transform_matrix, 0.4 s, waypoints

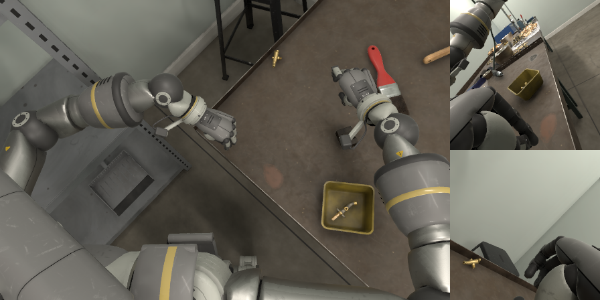R 608 -466 155, 48 17 -86, 81 31 51, 14, tips 14 20 90, 14 57 92, 5 36 62, -8 34 56, -18 33 50. L 493 -206 121, -16 -15 -98, 44 88 -20, 0, tips 8 -40 102, 16 -36 103, 6 -38 53, -9 -36 47, -18 -35 43. Camera 240 -333 875, 30 17 -94, -1 -98 -18
right matrix: -0.352 0.805 0.477 0.608 0.936 0.309 0.169 -0.466 -0.011 0.506 -0.863 0.155; gripper: 0.014; thumb: 0.014 0.020 0.090; index: 0.014 0.057 0.092; middle: 0.005 0.036 0.062; ring: -0.008 0.034 0.056; little: -0.018 0.033 0.050
left matrix: -0.884 0.439 -0.159 0.493 0.461 0.875 -0.147 -0.206 0.074 -0.203 -0.976 0.121; gripper: 0.000; thumb: 0.008 -0.040 0.102; index: 0.016 -0.036 0.103; middle: 0.006 -0.038 0.053; ring: -0.009 -0.036 0.047; little: -0.018 -0.035 0.043

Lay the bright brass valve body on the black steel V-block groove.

right matrix: -0.219 0.809 0.546 0.669 0.976 0.169 0.141 -0.470 0.022 0.563 -0.826 0.160; gripper: 0.013; thumb: 0.014 0.021 0.090; index: 0.014 0.055 0.091; ring: -0.008 0.034 0.055; little: -0.018 0.033 0.049
left matrix: -0.884 0.439 -0.160 0.493 0.461 0.875 -0.147 -0.206 0.075 -0.204 -0.976 0.121; thumb: 0.014 -0.050 0.098; index: 0.016 -0.026 0.098; little: -0.018 -0.034 0.044
